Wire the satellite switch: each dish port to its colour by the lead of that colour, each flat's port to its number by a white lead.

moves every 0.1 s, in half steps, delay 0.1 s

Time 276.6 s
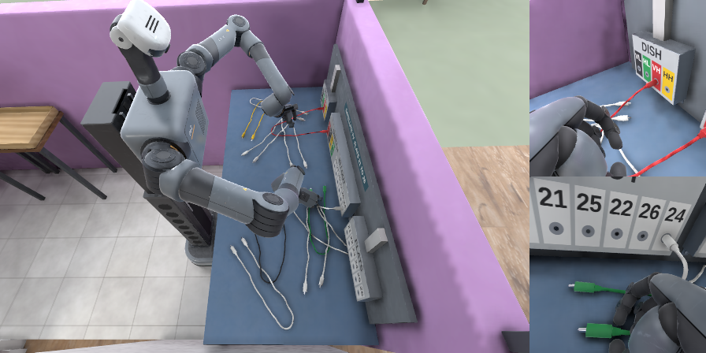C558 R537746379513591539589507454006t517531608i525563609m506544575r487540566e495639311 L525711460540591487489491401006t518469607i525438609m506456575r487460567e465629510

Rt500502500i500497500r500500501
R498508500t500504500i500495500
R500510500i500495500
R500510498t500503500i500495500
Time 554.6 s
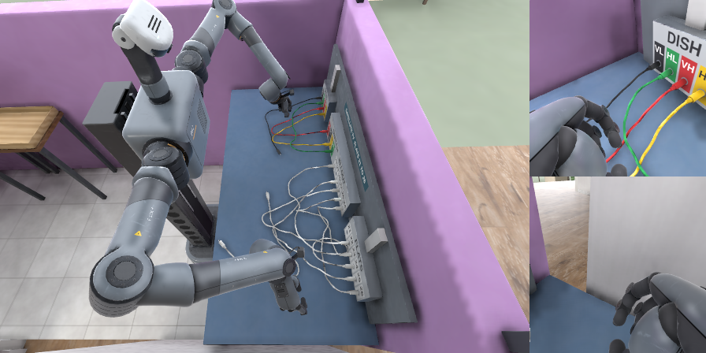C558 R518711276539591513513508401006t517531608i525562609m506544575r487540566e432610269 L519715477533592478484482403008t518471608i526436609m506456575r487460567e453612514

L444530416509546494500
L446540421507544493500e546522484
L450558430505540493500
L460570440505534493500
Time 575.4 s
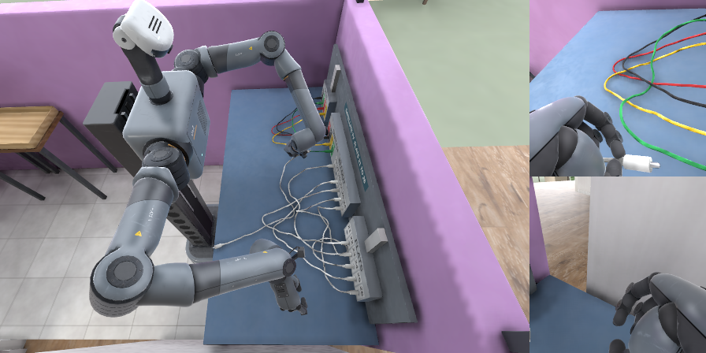C558 R518711276539591512513508401006t517531608i525562609m506544575r487540566e432611269 L533721418541591501566471430000t515464608i524449610m506456566r487458559e499621461

L566518417494520497500t503495498m500500503r500501502
L562520420496514497500t503494498
L549520434496508497500t503493497i500506496
L535520454i499507496
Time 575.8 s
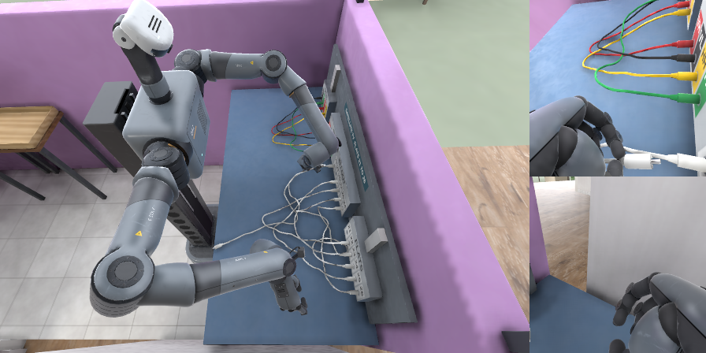C558 R518711276539591513513508401006t517531608i525562609m506544575r487540566e432610269 L547725400542591494556469423000t515464608i524449610m506456570r487459562e501628445

L519514477
Lt503492496i499508494m500500499r500499499
Lt503491496m500500498
Lt503490496i499509494m500500497r500499498
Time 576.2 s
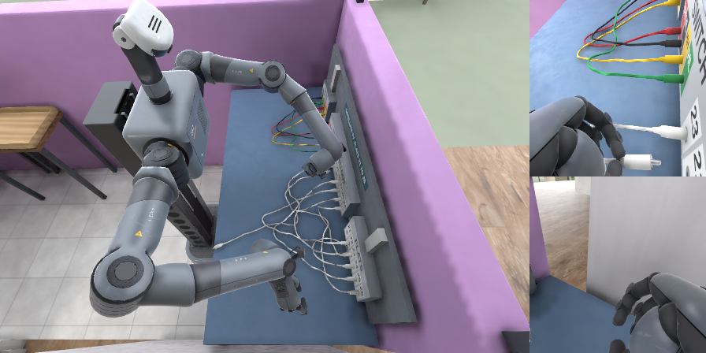C558 R518711276539591513513508401006t517531608i525562609m506544575r487540566e432610269 L550727396542590493555468423000t515464608i524450609m506456569r487459561e500633438

Lt503492497i499508495m500500497r500500497
L496502499t503495498i500505497r500499497 B502500500
L488502500r500500499 B506500500
L482502501m500500501r500500501 B509500500
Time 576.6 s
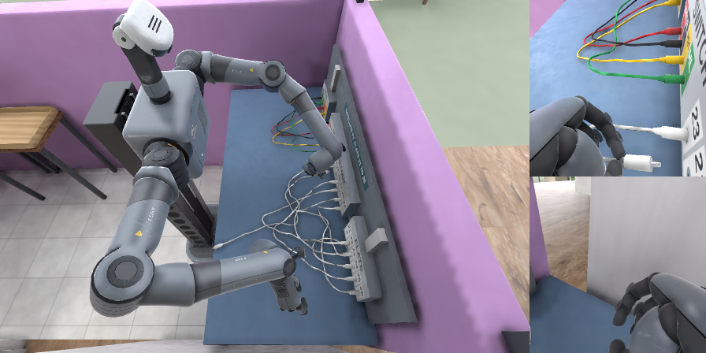C558 R519711276539591513513508401006t517531608i525562609m506544575r487540566e432610269 L550726396543590493555468423000t515464608i524450610m506456566r487458558e501633439

L482504501 B511500500
L480504500 B512500500
L478502500 B512500500
L480502498m500500501r500501501 B510500500
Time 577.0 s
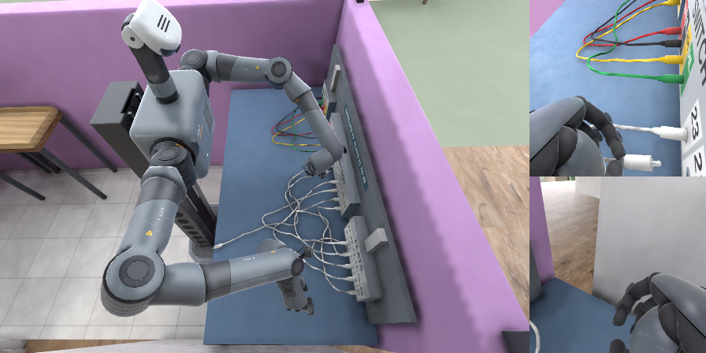C558 R524711276539591513513508401006t517531608i525562609m506544575r487540566e437610269 L550727396543590493555468423000t515464608i524450610m506456567r487458559e505631440

L486502499 B507500500
hold
L496500501
hold
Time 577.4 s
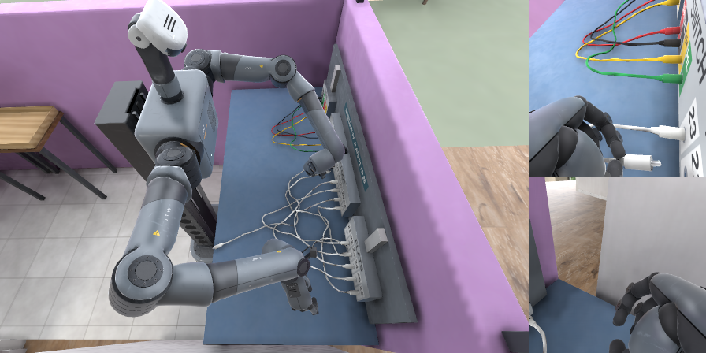C558 R526711276539591513513508401006t517531608i525562609m506544575r487540566e440610269 L551727396543590493555468423000t515464608i524450610m506456568r487459560e509630441

L498500500
hold
hold
L520506500504508509500
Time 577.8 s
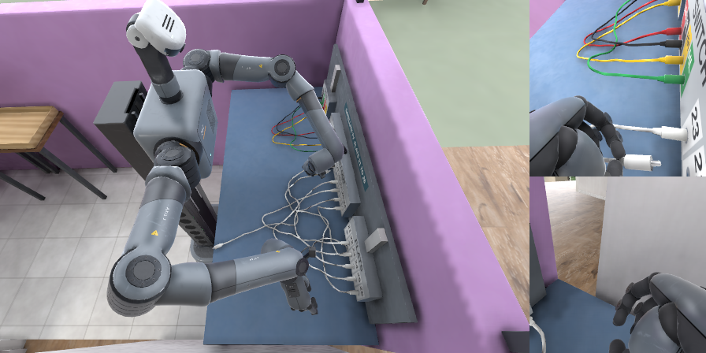C558 R526711276539591513513508401006t517531608i525562609m506544575r487540566e440610269 L550726396543590493555468423000t515464608i524450610m506456568r487459560e509630441

L536508501507514516500
L529514499504510513500
L512518500501504504500
L504516501
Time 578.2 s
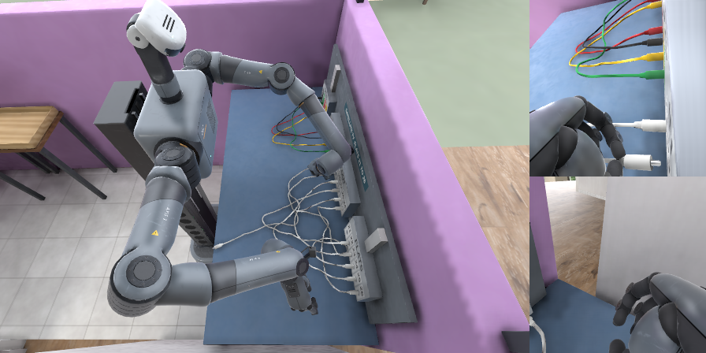C558 R526711276539591513513508401006t517531608i525562609m506544575r487540566e440610269 L555729396534594493552475419000t515464608i524450610m506456568r487459560e508635437

L500508500
hold
hold
hold
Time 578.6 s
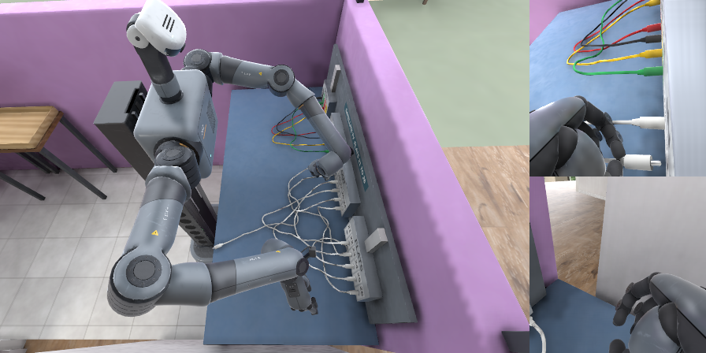C558 R526711276539591513513508401006t517531608i525562609m506544575r487540566e440610269 L555730396535593493552475418000t515464608i524450610m506456568r487459560e508636436

L504502501
L506502501
L508502501
L510500500
L510500500
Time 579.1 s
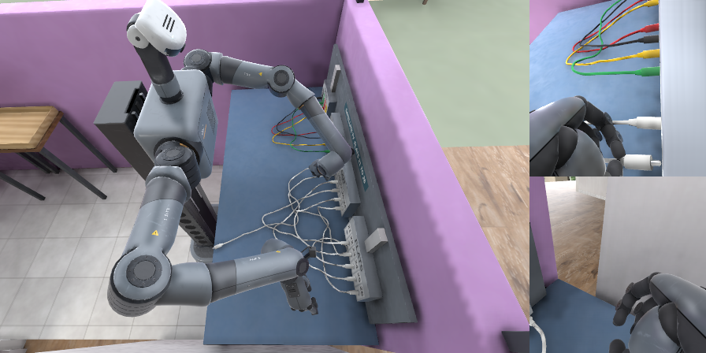C558 R526711276539591513513508401006t517531608i525562609m506544575r487540566e440610269 L557730396535593493552475418000t515464608i524450610m506456568r487459560e507637436

L512502500
L512500502500500498500m500500501r500500501
L512498502501500494500
L512496502501502492500m500500501r500500501
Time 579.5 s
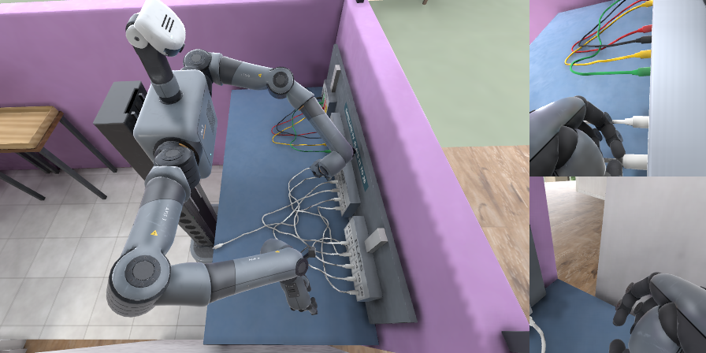C558 R526711276539591513513508401006t517531608i525562609m506544575r487540566e440610269 L558730396535593493552475418000t514464608i524449610m506456568r487459560e507637435

L511494504501502492500t504495498m500500501r500500501
L513494505501500494500t504494498i500507496
L514494503501500494500t504494497i499508495
Lt504493497
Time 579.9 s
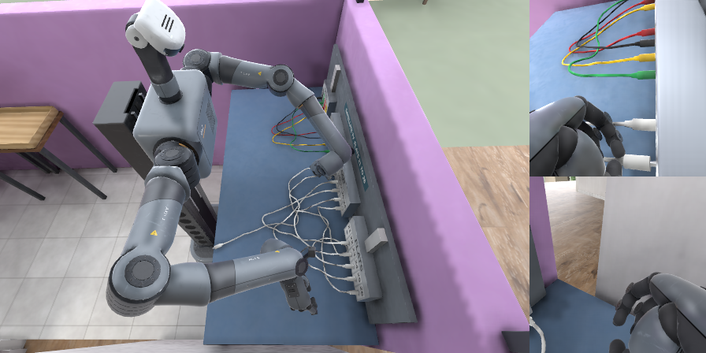C558 R526711276539591513513508401006t517531608i525562609m506544575r487540566e440610269 L558729396539592494550473418000t514464608i524448610m506456569r487459562e507636436

L512498502t504492496i499509494m500500499r500500499
hold
hold
Lt504491495i499511493m500500499
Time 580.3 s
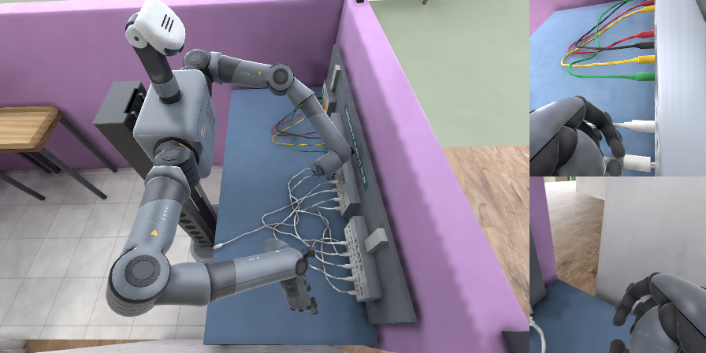C558 R526711276539591513513508401006t517531608i525562609m506544575r487540566e440610269 L558728396540591494550473418000t514463608i524448610m506456569r487459561e508635436

hold
Lt505490494i499512492m500500499r500499499
L514500501
L518502499t505488494i499513492m500500498r500499498
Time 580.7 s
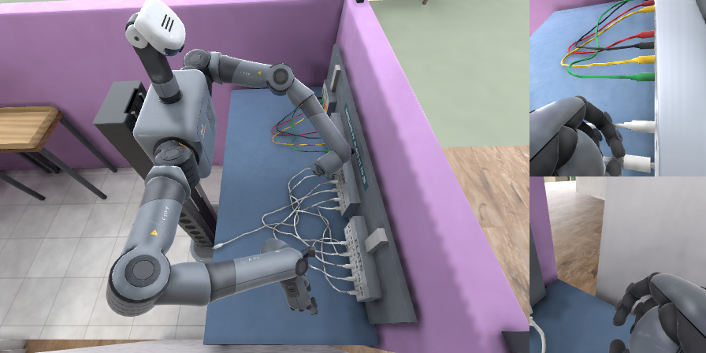C558 R526711276539591513513508401006t517531608i525562609m506544575r487540566e440610269 L558728396540591494550473418000t514463608i524448610m506456568r487459561e508635436

L523502498
L527502499i499514491
L529502497t506487493i499515490r500500499
L527504495
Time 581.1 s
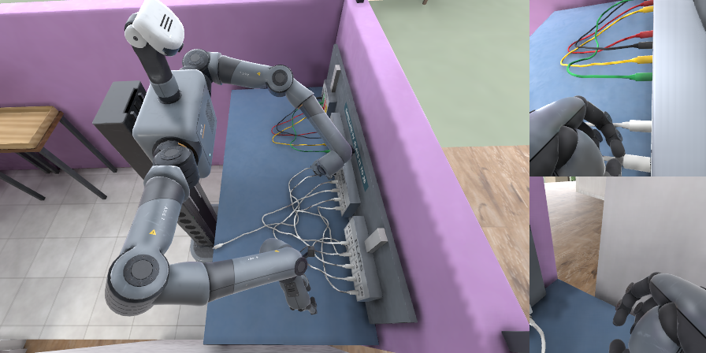C558 R525710276539591512513508401006t517531608i525562609m506544575r487540566e440610269 L560728396540591494550473418000t514462608i524448610m506456566r487458559e507636435

L531502496t506486492i499516489m500499499
L533502496
L536504494t506486491i499518488m500499498r500499499
L534504494
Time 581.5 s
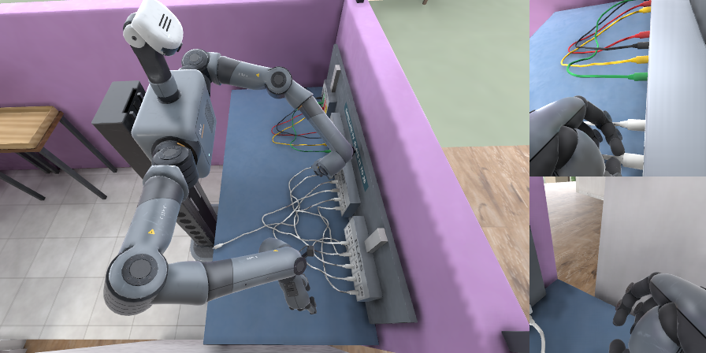C558 R525710276540591512513508401006t517531608i525562609m506544575r487540566e440610269 L560728396540592494550473418000t514461607i525446610m506455565r487458558e507637434

L525504498
L514506501
R509508498 L504506503
L495506505
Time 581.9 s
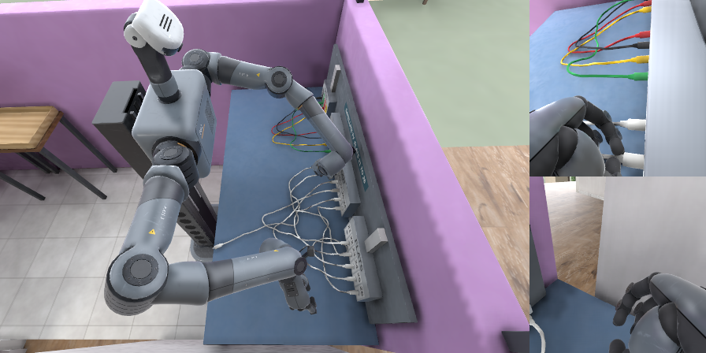C558 R525710276539591512513508401006t517531608i525562609m506544575r487540566e440610269 L560728396540591494550473418000t514460607i525446609m506455564r486457557e507636434

L493504503
hold
hold
R486504512500514500500 L500502500r500500499
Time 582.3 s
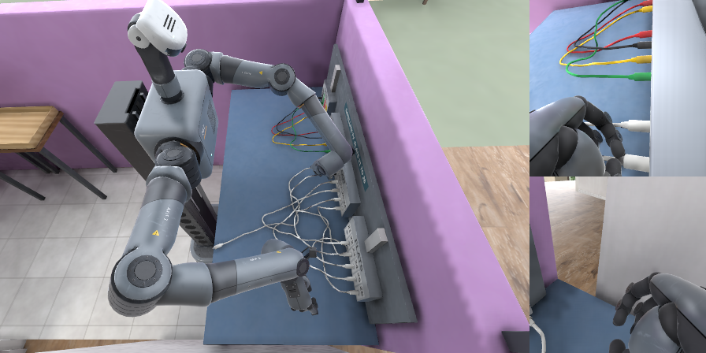C558 R526711276539591512513508401006t517531608i525562609m506544575r487540566e440610269 L559728396541591494550472418000t514462607i524449609m506455564r486457557e508635436

R469508525500530500500 Lt505489493i499512491m500501501r500501501
R455510534500548500500 L502500500t504498497i500501496m500501505r500501505
R448512541500564500500 L498494500t504506500i501491499m500501510r500503507
R445512543500570500500 L486478499t504507501i501489500r500502507
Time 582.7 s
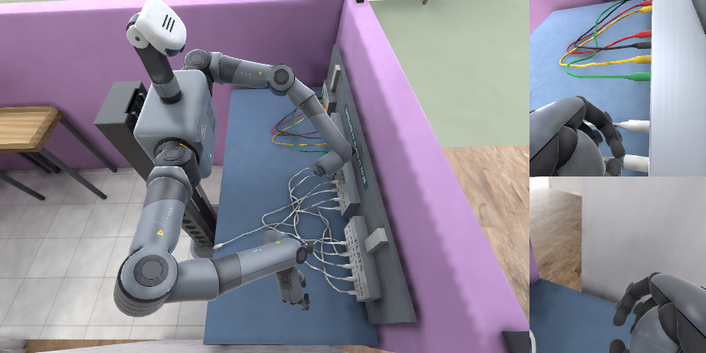C558 R520712280541591504492508401006t517531608i525562609m506544575r487540566e444611269 L559728396540591494550473418000t514463607i524448609m506456566r487458559e508635436

R443514544498572500500 L472462507500502498500t503507501i501489501m500500506r500501505
R441514546498572500500 L454458530504516501500t500503500i500496500
R443514546500572500500e564510518 L442462558506532501500m500500501
R442514548502572500500 L440470580508544499500i500501500
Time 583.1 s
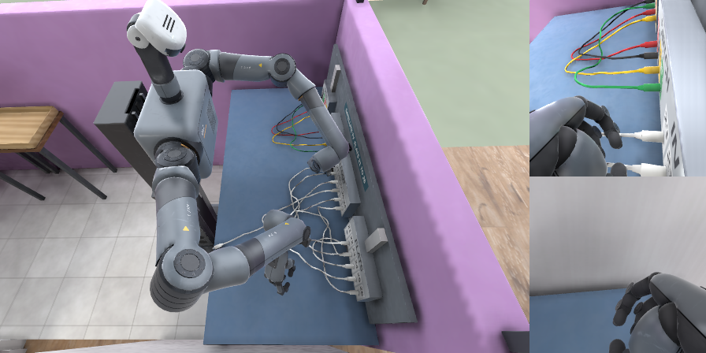C558 R508714288538591483443508418006t517531608i525562609m506544575r487540566e459613271 L554721399541591493545473415007t518470608i525437609m506456575r487460566e509626442

R442514548500572502500 L444478591508550499500
R443518546500572502500 L452484593510550500500
R445518545502572500500 L456486594510550500500
R445518543502572500500 L458488596511552498500
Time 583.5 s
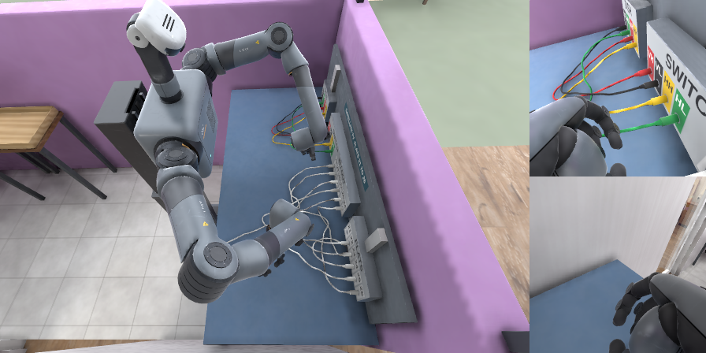C558 R495717297523591465409508459006t517531608i525562609m506544575r487540566e469617274 L542716417538591484513478403007t517470607i525437609m506456575r487460566e506611460

R443518542502572500500 L457488598509554496500e454440575
R443518542502572500500 L460490596509552496500e445456587
R445520543502572498500 L462492597509552496500e430484615
R448520541500572498500 L464494597507554495500e401504640
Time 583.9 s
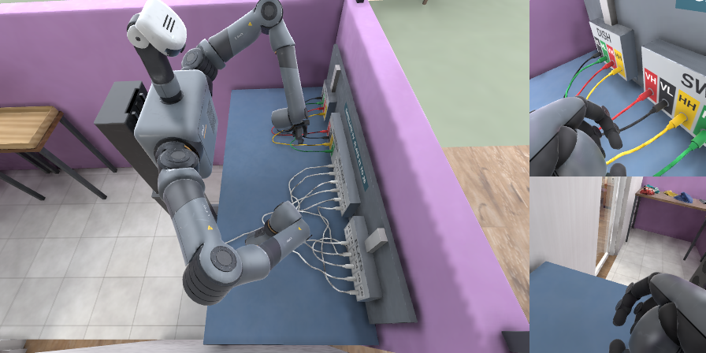C558 R482720306502591459401507511006t517531608i525562609m506544575r487540566e468620274 L533713437533591476473485405007t517470607i525438609m506456575r487460566e496600477

R446520541500572500500 L466494593505554493500e370516643
R446522541502572500500 L471496578503542492500e371520612
R446524537502572498500 L479498557503528494500e393520574
R447526533502572498500 L491498527503516496500e438512537
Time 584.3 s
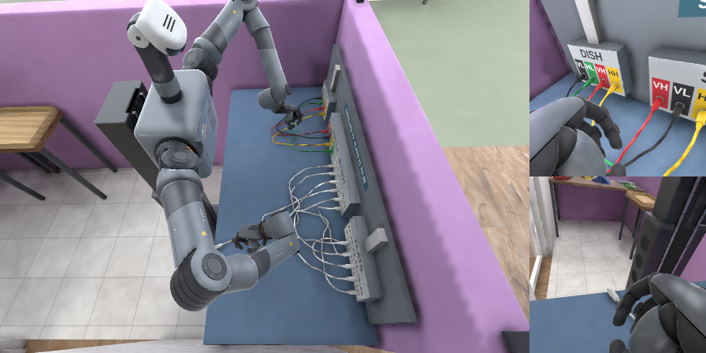C558 R469724315481591463420507559006t517531608i525562609m506544575r487540566e462622271 L526711457526591468439490421007t517470607i525438609m506456575r487460566e472602505

R449530531502572498500 L499500506
R452532530502574498500
R452534530502570498500
R461536525500550498500
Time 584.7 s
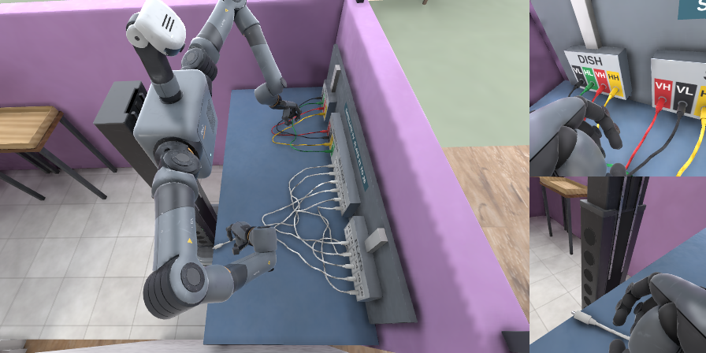C558 R457729323464591478461507592006t517531608i525562609m506544575r487540566e451621268 L525711460525591468433492426006t517470607i525438609m506456575r487460566e464604510

R472536517500528498500
R486524508500512498500
hold
hold
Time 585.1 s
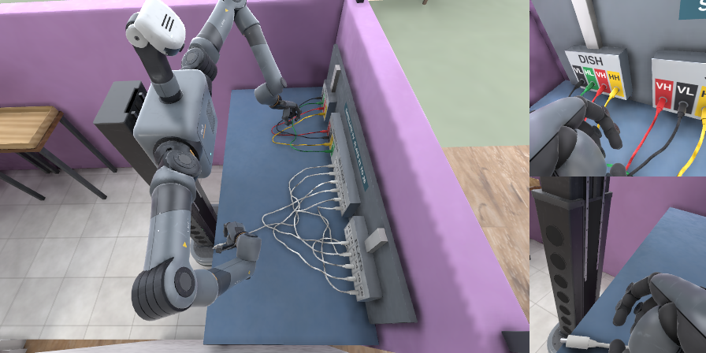C558 R451735327460591488486507599006t517531608i525562609m506544575r487540566e448622267 L525711460525591468434492426006t517470607i525438609m506456575r487460566e464604510

R500502500
hold
hold
L498502500
